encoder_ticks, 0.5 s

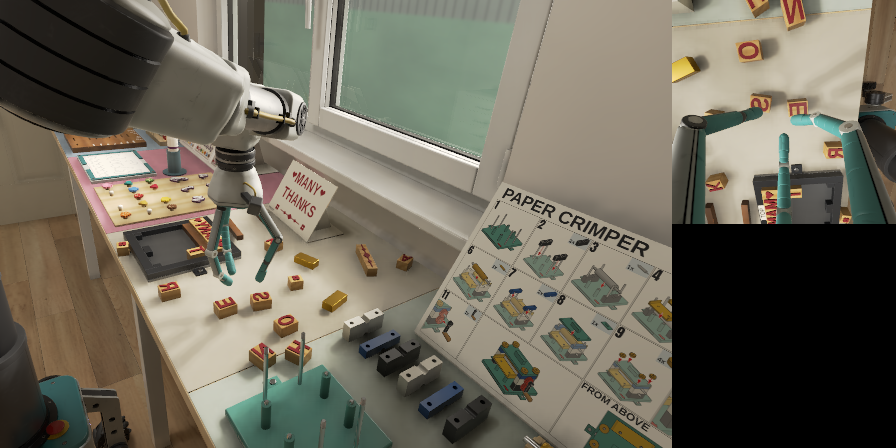R joints 44 60 -70 103 -116 74 76, 406 -265 67, 0 2 -100, -83 56 1, 37, tips 0 -40 200, 15 9 200, -15 9 200. Torso joints 478. Base. Camera 139 -860 495, 56 70 -44, 80 -59 9
2543,2734,1254,3218,730,2890,2916,37,0,-40,200,15,9,200,-15,9,200,478,0,0,2048

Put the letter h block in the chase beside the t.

2519,2843,1283,3101,823,2815,3004,37,0,-40,200,14,8,199,-14,9,200,477,0,0,2048
